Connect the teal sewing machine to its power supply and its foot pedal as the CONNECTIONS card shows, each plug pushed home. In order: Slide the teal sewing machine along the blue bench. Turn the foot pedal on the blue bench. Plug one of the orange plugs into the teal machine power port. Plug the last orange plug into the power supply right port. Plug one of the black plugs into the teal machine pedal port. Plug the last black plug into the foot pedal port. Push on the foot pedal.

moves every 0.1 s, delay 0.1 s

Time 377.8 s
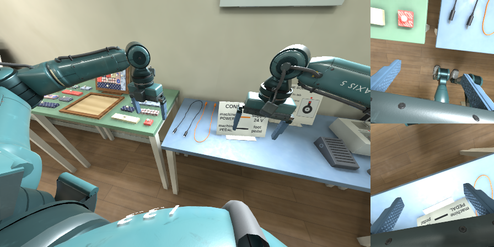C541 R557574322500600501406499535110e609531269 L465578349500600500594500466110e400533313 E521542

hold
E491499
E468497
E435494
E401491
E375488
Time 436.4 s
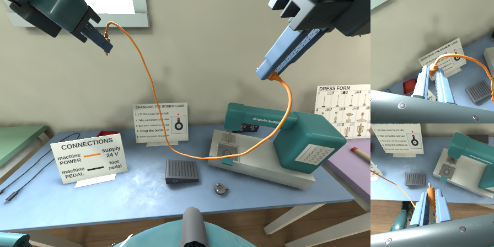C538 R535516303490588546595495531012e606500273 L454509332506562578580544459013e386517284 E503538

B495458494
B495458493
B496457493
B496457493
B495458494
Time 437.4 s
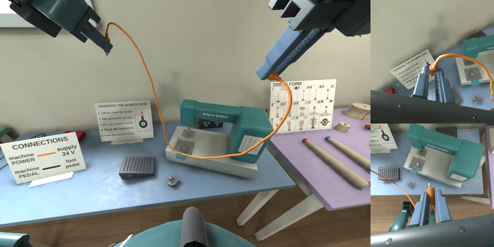C538 R535516303490588546595495531012e606500273 L454509331506562578580544459013e386517284 E503538

B495459494
B496460494
B496461494
B496462494
B495461494
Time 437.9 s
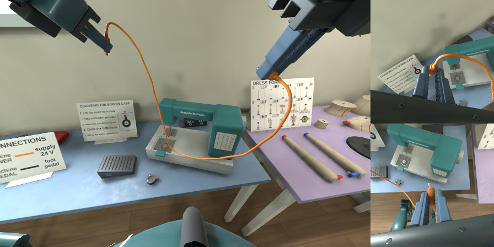C538 R535516303490588546595495531012e606500273 L454509331506562578580544459013e386517283 E503538

B496462494
B496463494
B496464494
B496464495
B496465495
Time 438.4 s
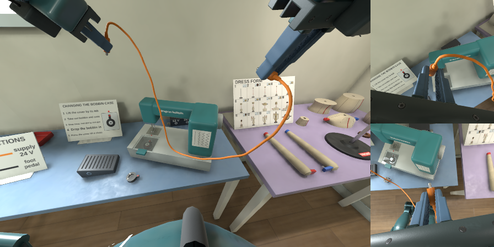C538 R535516303490588546595495531012e606500273 L454509331507562578580544459013e387517284 E503538

B496466495
B496467495
B497468495
B497469495
B497470495
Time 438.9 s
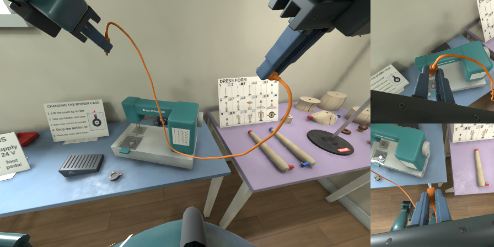C538 R535516303490588546595495531012e606500273 L454509331506562578580544459013e387517284 E503538

B497471496
B497472496
B497473496
B497474496
B497476496
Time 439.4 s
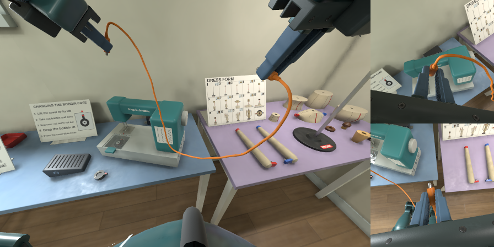C538 R535516303490588546595495531012e607500273 L454509331506562578580544459013e387517284 E503538

B497477496
B498478497
B498479497
B498480497
B498481497
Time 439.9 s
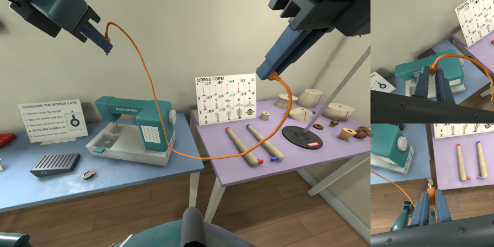C538 R535516303490588546595495531012e607500273 L454509331506562578580544459013e387517283 E503538

B498483498
B498484498
B498486498
B499487498
B499489498
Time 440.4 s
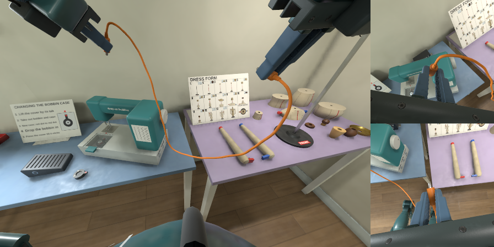C538 R535516303490588546595495531012e607500273 L454509331506562578580544459013e388517284 E503538

B499490498
B499491498
B499492499
B499494499
B500496500
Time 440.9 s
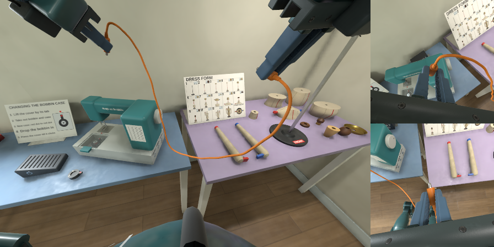C538 R535516303490588546595495531012e608500273 L454509331506562578580544459013e388517284 E503538

B500497500
hold
hold
hold
hold
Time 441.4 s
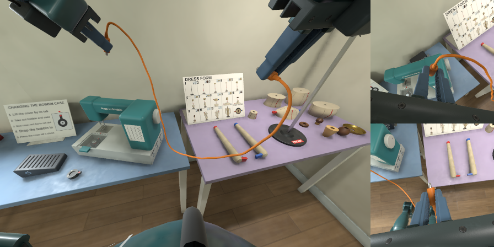C538 R535516303490588546595495531012e608500273 L454509331506562578580544459013e389517284 E503538

hold
hold
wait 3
R496500504501500501500 L505509504500501502500
R493499508502500501500 L511520508501503504500
R491499511502499501500 L517532512501504506500
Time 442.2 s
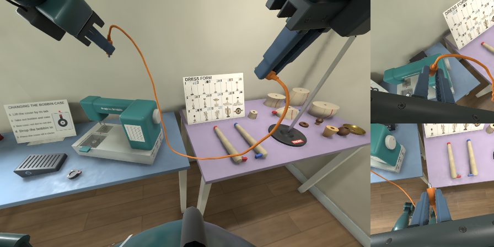C538 R534516304489587547595495531012e608500273 L455511333506562578579545458013e389517284 E503538

R491499511502499501500 L520538513501505508500
R489499513503499502500 L522542514501506509500
R487499516504499503500 L522544514502506510500
R485499518505499503500 L521546513502506511500
R485498518505499503500 L522545512502506511500e513512515
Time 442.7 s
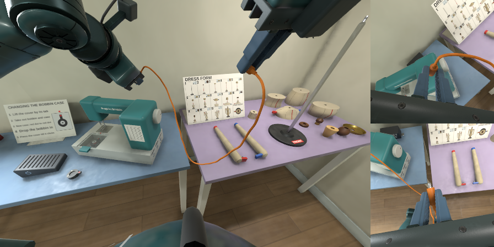C538 R528516311485584551595497532012e604500276 L466533340504561579566558453013e393524291 E503538

R484498518506499504500 L521545512501506512500e515511515
R484498519506499504500 L520546513501506513500e518513516
R484498519506499504500 L518547514501505513500e520514516
R483498520506499504500 L517547514501504514500
R483498519506499504500 L516547513501503515500
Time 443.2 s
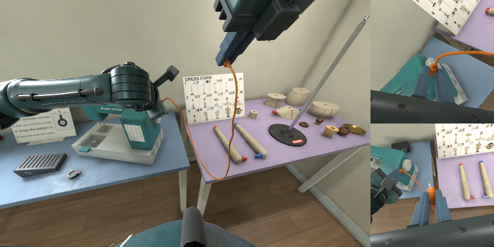C538 R519514321479578559594500534012e600500281 L476557347498559581546572448013e402531299 E503538

R484498519506499504500 L514547514501503516500
R484498519506499504500 L511547515500501517500
R483498519506499505500 L509548515499500519500
R484498518505499505500 L506548516498498519500e537514513
R485498518505500504500 L503548517497497519500e535514510
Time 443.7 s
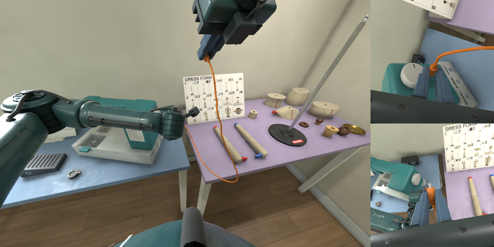C538 R510513331472569566593503536012e596502285 L483583355481556580519582447013e417540308 E503538

R486498516504500503500 L499548517496495519500e535517508
R487499515504500503500 L495548517496495519500e533522505
R488498514503500503500 L492547517496495517500e531522503
R489499512503500503500 L491547517495495514500
R491500510 L491543515495495511500
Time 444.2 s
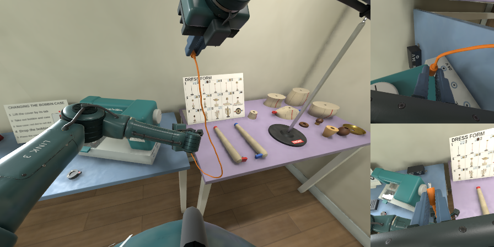C538 R503512339468563571593506536012e591502289 L481608364456551574496581442013e436549312 E503538

R493499508502500501500 L491536513496496508500
R493499507 L493529509497497506500
R494499507501500501500 L495521507498498504500
L498512503
R499500501 L499504501
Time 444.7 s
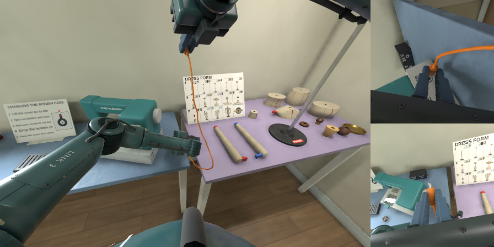C538 R500511344467561572593507536012e587503291 L477623370445549568490577437013e445560311 E503538

hold
hold
hold
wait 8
L499500500
L495499501500499501500
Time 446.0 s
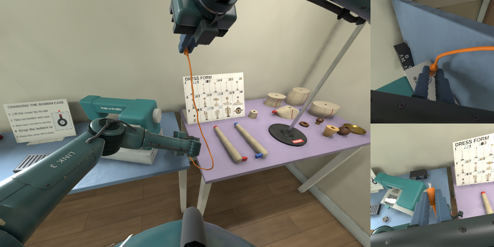C538 R499511344467561572593507536012e587503291 L477624370445549568490577437013e445560311 E503538

L490499502
L488499502500498502500
L489499501500498502500
L492499501
L493500501
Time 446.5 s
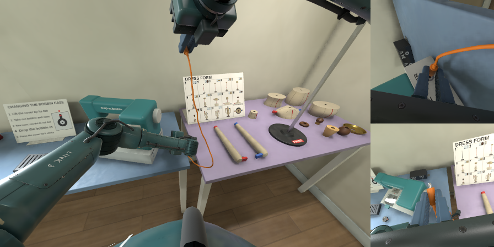C538 R499511344467561572593507536012e587503291 L472623371442548566490576436013e443560311 E503538

L494500501
L496500501
L497500501
L496500500
L494500501
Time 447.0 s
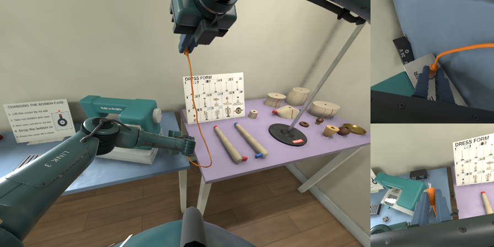C538 R499511344467561572593507536012e587503291 L470623371442548566490576436013e441560311 E503538

L494500501
L494500501501498501500
hold
L495500501500499501500
hold
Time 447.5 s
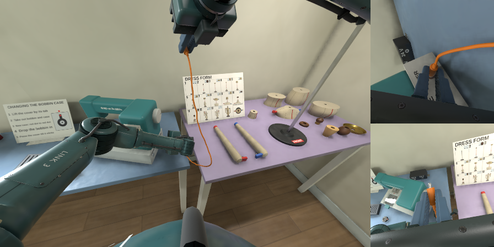C538 R499512344467561572593507536012e587503291 L469623371442547566490577437013e440560311 E503538

hold
hold
L493500501500498501500e500497500
L490501502
L489501502501497502500
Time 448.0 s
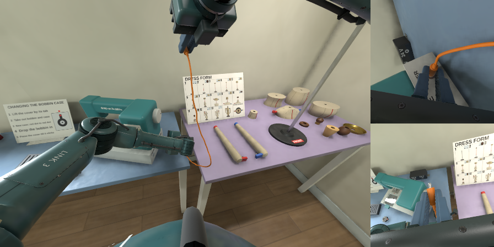C538 R499512343467561572593507536012e587503291 L468623371443548567490576436013e440559311 E503538

L487501502
L486501502500497502500
L485500503
L488501503
L489501502
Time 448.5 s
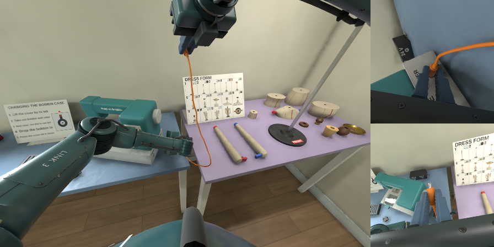C538 R499512344467561572593507536012e587503291 L467624371442547566490577436013e439559311 E503538

L492501502
L497500501500499501500
L499500500500500500500
L501500500
hold
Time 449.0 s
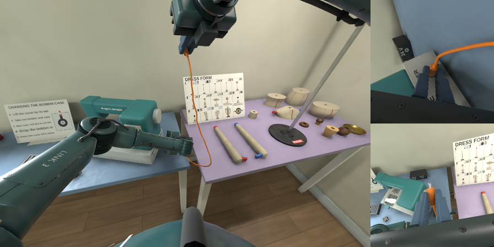C538 R499512344467561572593507536012e587503291 L467624371442548566490576436013e439559311 E503538

hold
hold
hold
L502500500
hold
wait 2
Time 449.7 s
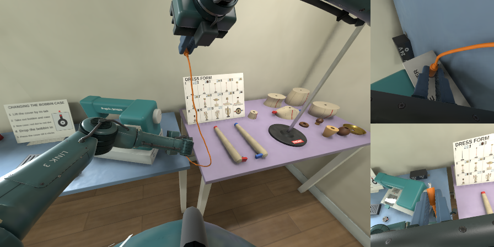C538 R499512344467561572593507536012e587503291 L467624371441547566490577436013e440560311 E503538

L502500500500501499515
hold
hold
hold
R500501502 L501500499
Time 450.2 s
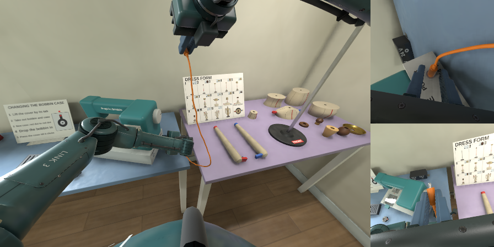C538 R499512344467561572593507536012e587503291 L468624371442548566490577436028e440560311 E503538

R496506509 L508498496
R491512518500501501500 L516495491
R487520527500502502500 L519493484500502498500
R485524534499503503500 L518493478499505495500
R482527537499503504500 L511492474499509492500e482487502
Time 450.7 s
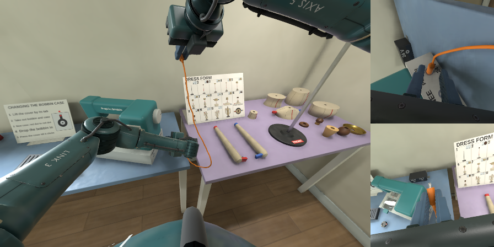C538 R495518352467561572593509534012e584506294 L474622366445549568490577437028e442559311 E503538

R481528539499504504500e477514514 L506491472498513489500e469484500
R481528540499506505500e475514513 L503490473497515488500
R482527539499507507500 L502489475496515488500
R483529539499507507500 L501487478496514488500
R484528539499506506500 L500485479495514488500
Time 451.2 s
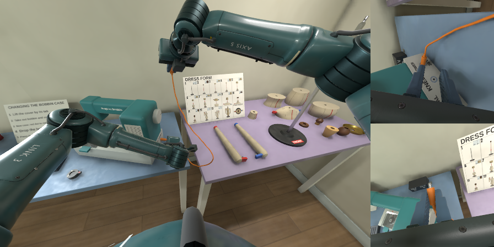C538 R486533373469560574595519525012e571514302 L478616352473561575490576435028e426552310 E503538

R484526536499505504500 L499483479494514488500
R486522531500503503500 L498480479493514488500
R489517523500502502500 L495475477491512488500
R493512517 L491469474488509488500
R496506509 L484464473486501491500e462472474
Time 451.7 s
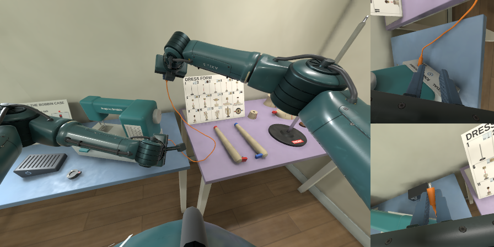C538 R478544389470559575595525518012e556523305 L476605340506572569490569428028e404544302 E503538

R499502503 L479461474485493494500e472470477
L477463478485485498500e485473485
L475468482486480501500e493477491
L475473486489477502500
L475475489490476503500
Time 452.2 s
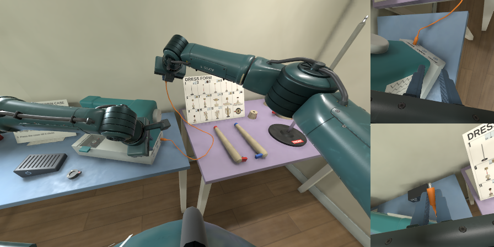C538 R478545391470559575595525518012e554525306 L465586328500587550512550414028e392531291 E503538

L474478491491475504500
L473479493492474505500
L472480496493474505500
L470480499494474504500
L468483502495476503500e496490492
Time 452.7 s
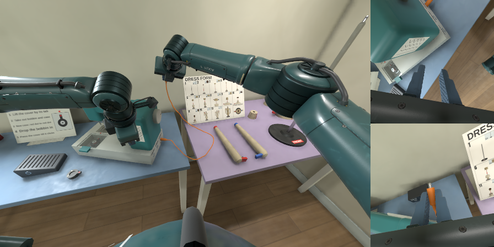C538 R478545391470559575595525518012e554525306 L451575324476592532548540422028e392524290 E503538

L468486505495479503500e494494492
L473489507497487502500e493498492
L479493508
L488497505
hold
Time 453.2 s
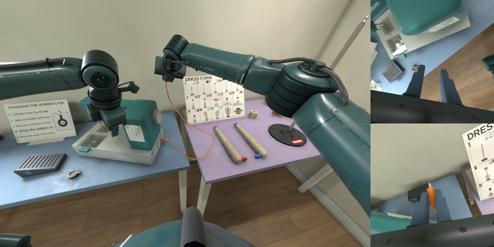C538 R478545391470559575595525518012e554525306 L437569327467592520565537433028e388522285 E503538

L500500501
hold
hold
R503500500 B500501502
R507500501500501501500 B500502504
R512500502500502500500 B500503507
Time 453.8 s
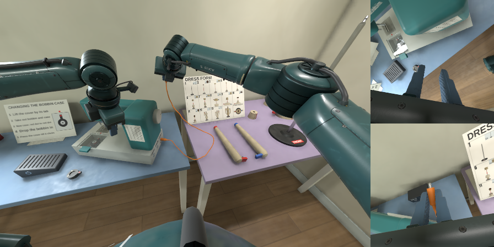C538 R478545391470559575595525518012e554525306 L437569327467592520564537433028e388522285 E503538

R516500502500502500500 B499504510
R521500502500503500500 B499505513
R524500502500503500500 B499506515
R528500502500504500500 B499507517
R531500502500504500500 B499508519
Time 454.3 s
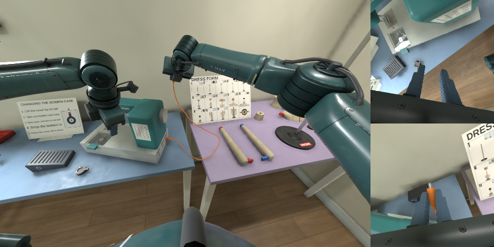C538 R487545392473559576596526514012e561525306 L437569327467592520564537433028e388522285 E503538

R533499501500504500500 B499508521
R535500501500504500500 B498508522
R537500501500505500500 B498509523
R538500500499505500500e525496493 B498510524
R537500499499505499500 B499510524
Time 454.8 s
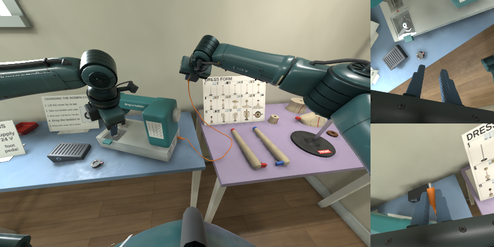C538 R505545393479558578596526506012e575525304 L437569327467592520564537433028e387522285 E503538

R536500499500504499500 B499509523
R536499498500504500500 B499508522
R535500498500504500500 B498508521
R531500497500504500500 B499508520
R527500497500504500500 B499507518
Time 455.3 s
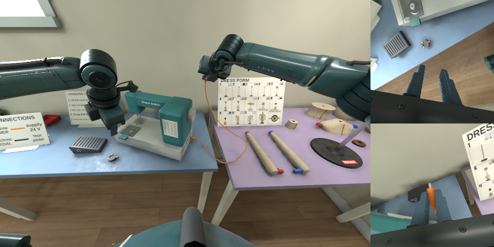C538 R525545392486559580597526499012e588524300 L437569327467592520564537433028e387522285 E503538

R525500498500504500500 B499506516
R522500498 B499506513
R517499497500502500500 B499505511
R511500498 B500503508
R507500499500501500500 B500502505
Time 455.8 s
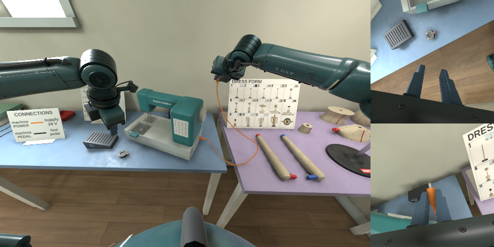C538 R537545391490559580596526493012e596525296 L437569327467592520564537433028e388522285 E503538

R505500500
R504500499500501500500 B500500501
R504500496 B502500502
R506500495 B504501504
R507500494500501500500 B505502505
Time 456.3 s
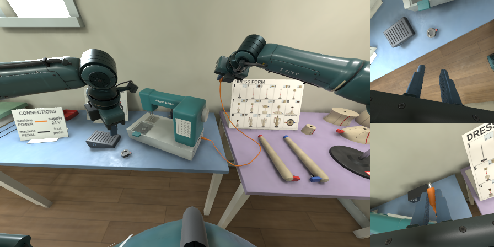C538 R540545390491559580596526492012e598525295 L437569327467592520564538433028e387522285 E503538

R509500492 B506502507
R512500489500502500500 B508502508
R514500487500502500500 B510503509
R515500487500502500500e514496488 B511503510
R516499485500503500500 B512504512
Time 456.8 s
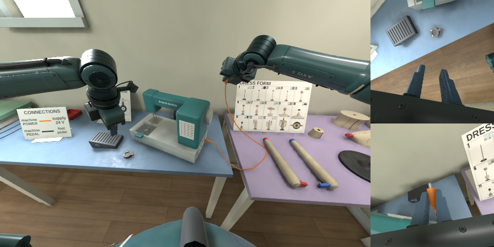C538 R545545385493559581596526489012e603525291 L437569327467592520564537433028e387522285 E503538

R518499482500503500500 B512504513
R519500481499503500500 B513504514
R520500481499503500500 B514504515
R521500480500503500500 B515504516
R520500479500503500500 B516505516
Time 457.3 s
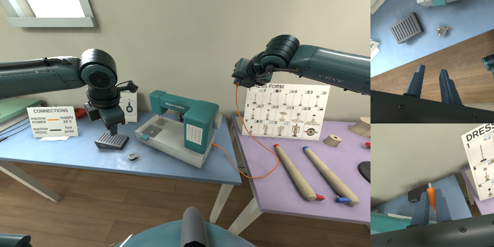C538 R555545376497559581595526484012e612525283 L437569327467592520564537433028e387522285 E503538

R521499477500503500500 B516505516
R521500476500503500500 B516505516
R521500476500504500500 B516505516
R521500476499504500500 B517505517
R520500477499503500500 B516505517
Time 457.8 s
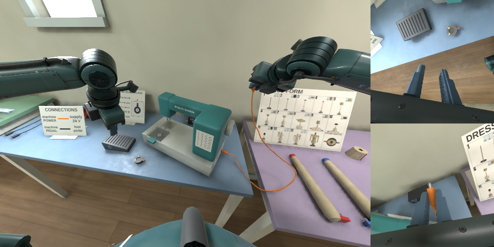C538 R566545363502558581594526479012e622527272 L437569327467592520564537433028e387522285 E503538

R520499476500503500500 B516505516
R519499476500503500500e511501477 B515505515
R518500477500503499500 B515504515
R516500479500503499500 L500500500 B514504515
R515500480500503500500 B513504513
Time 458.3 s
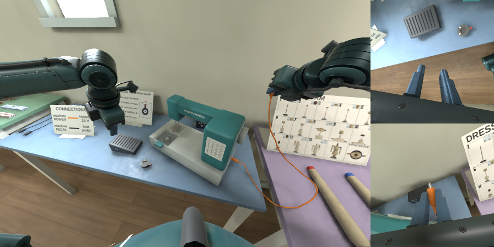C538 R576545351507559581593526474012e629529260 L437569327467592520564537433028e388522285 E503538

R514500481499503500500 B512504512
R512500482499502500500 B511503511
R511500484500502500500 B510503511
R510500486500502500500 B509503509
R508499489500502500500 B508502507
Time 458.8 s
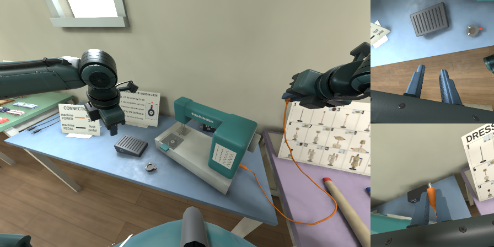C538 R583545341510559580592525469012e633532250 L437569327467592520564537433028e388522285 E503538

R506499491 B506502506
R506500493500501500500 B504501505
R503500495 B503501503
hold
hold
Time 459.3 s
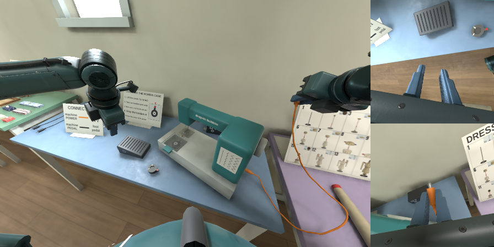C538 R587545337512559580591525467012e634534246 L437569327467592520564537433028e388522285 E503538

R500500500
hold
hold
hold
hold
R499508510499499502500 L500501500501495496500
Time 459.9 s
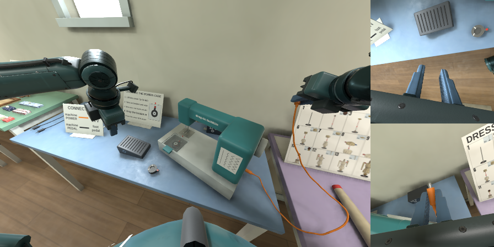C538 R587545337512559580591525467012e634534245 L437569327467592520564537433028e388522285 E503538

R498517521497497505500 L501503500503489492500
R496526531496495509500 L502504501504483489500
R494533535495494512500 L502504501503480487500
R492539536493493514500 L503503501503480486500
R490541535493492515500 L502503501503482487500
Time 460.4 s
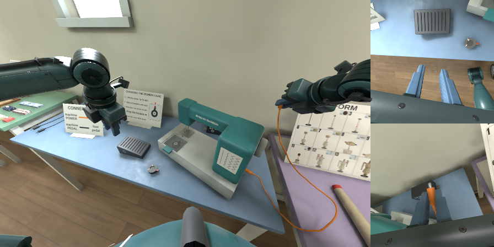C538 R585557350498565576589536472012e633535251 L438570328478596518585528454028e385524283 E503538

R488543533493492517500 L502503501502486490500
R486545531493493517500e492506522 L501502501501490493500
R484547527493493517500e491511524 L501501501500494496500
R482546524495494517500e490517524
R480548519496495516500e489520522
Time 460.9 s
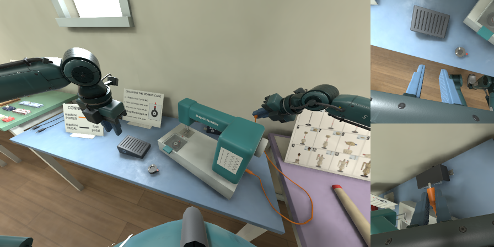C538 R577580367468570564578558477012e629539263 L439572328488598517595516473028e382527280 E503538

R478549516498495514500
R476548512499496513500
R475549508500497511500
R474548505500498509500
R474549502500498506500
